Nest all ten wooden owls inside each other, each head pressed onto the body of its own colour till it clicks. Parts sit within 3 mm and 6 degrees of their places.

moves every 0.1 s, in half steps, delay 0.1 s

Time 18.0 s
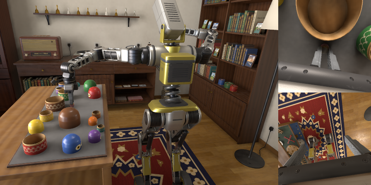C521 R566570629500600500598500519110e636526615 L401622509499600500481500598027e434556573

hold
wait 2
L501484508500500500514
L504468520500498500500
L508468542499496498500
L509476567499494498500
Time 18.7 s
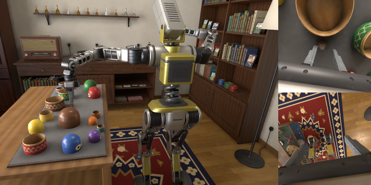C521 R566570629500600500598500519110e636526615 L402617513499600500480500598041e436555575

L508486587500492500500
L505496597500492500500
L498502600500490500500
L492504600500490500500
L485504598502490499500
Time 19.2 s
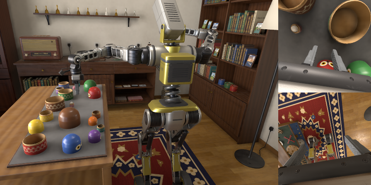C521 R566570629500600500598500519110e636526615 L403615538499600499472501596041e450553590

L478504597502490499500
L470504595502490499500
L463504594500492500500
L456502590500492500500
L450502588502490499500
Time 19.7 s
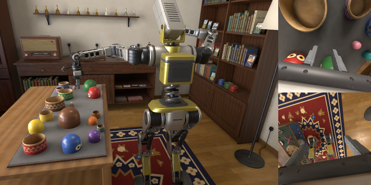C521 R566570629500600500598500519110e636526615 L395616564500600499464501593041e460553596

L448504580503490501500
L447506572501492502500
L456508553501494502500
L469510531503496501500
L484508515
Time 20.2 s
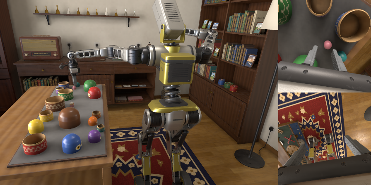C521 R566570630500600500598500519110e636526615 L382618584500600499457501590041e454556593

hold
L500500500500500500500
hold
hold
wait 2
L499512496
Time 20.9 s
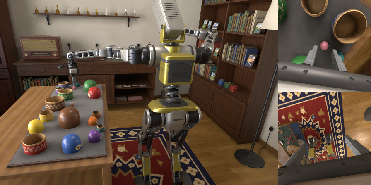C521 R566570629500600500598500519110e636526615 L381619585500600500457500590041e453556592

L497524497
L497528499
L499526498
L500522500
L500516500e502500499
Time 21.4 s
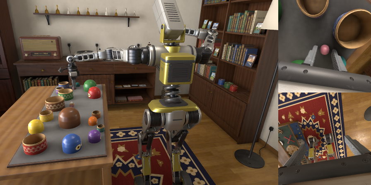C521 R566570629500600500598500519110e636526615 L381625584500600500457500590041e452559591

hold
hold
hold
L500500500500500500481
hold
hold
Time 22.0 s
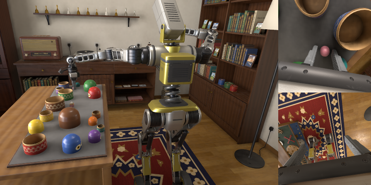C521 R566570629500600500598500519110e636526615 L381626584500600500457500590033e452559591

hold
hold
hold
L508488493
L520476479
L535474457
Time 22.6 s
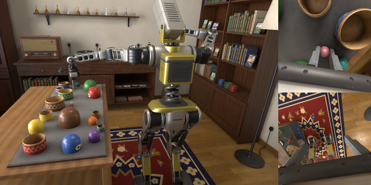C521 R566570629500600500598500519110e636526615 L382624583500600500457500590026e452559592

L548478436
L554484423
L552486418
L545488412e503486503
L540488409
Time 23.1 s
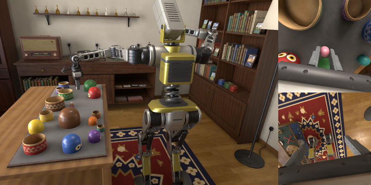C521 R566570630500600500598500519110e636526615 L395619564499600500457499590026e459556596

L535488407
L527486404
L520486402
L514488402
L505488402
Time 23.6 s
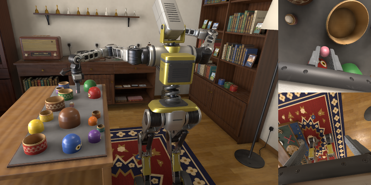C521 R566570629500600500598500519110e636526615 L403615537500600501457499590026e452554592

L498488402
L493494406
L490504414
L491514439
L495520465
